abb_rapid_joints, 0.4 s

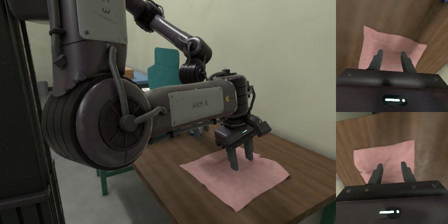R joints -6 18 -26 102 -22 -71 -47, 421 -112 121, 29 5 -96, -95 -14 -29, 44. L joints 59 30 -100 96 -60 -41 85, 408 91 123, 22 3 -97, 87 45 21, 44. Torso joints 945. Base. Camera 51 -548 446, 32 89 -33, 94 -34 0
T_ROB_R: MoveAbsJ [-6.4,17.5,-25.6,102.1,-22.0,-70.9,-46.8], vmax, fine, tool0;
T_ROB_R: g_MoveTo 43.8;
T_ROB_L: MoveAbsJ [58.9,30.1,-100.1,96.0,-59.6,-41.3,85.5], vmax, fine, tool0;
T_ROB_L: g_MoveTo 43.6;
Set_torso [945.0];
Set_base [0.0,0.0,0.0];

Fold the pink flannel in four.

T_ROB_R: MoveAbsJ [2.3,7.3,-19.0,90.1,-28.1,-77.5,-49.9], vmax, fine, tool0;
T_ROB_L: MoveAbsJ [61.9,27.3,-100.1,87.1,-60.0,-31.6,71.6], vmax, fine, tool0;
